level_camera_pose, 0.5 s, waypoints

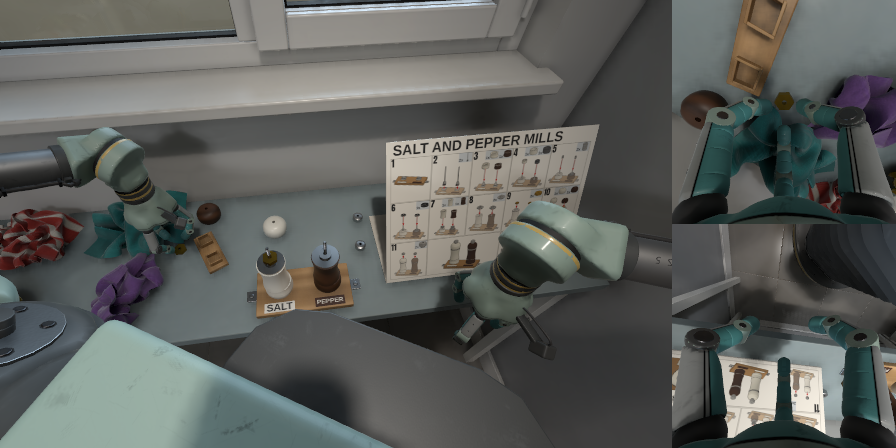R 240 523 196, 0 100 0, -97 0 22, 63, tips 0 -40 147, 34 20 147, -34 20 146. L -369 565 393, 0 100 0, 1 0 -100, 32, tips 0 24 146, 21 -12 146, -21 -12 146. Base. Head 21 52. Camera 611, 0 79 61, 100 0 0
R560631299500600500403500522063t500500500i500500500m500500500 L408641348500600500501500400032t500500500i500500500m500500500 B500500500 E500500

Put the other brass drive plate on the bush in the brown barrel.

Rt500499500 L408649348500600500501500400033i501500501m499500501
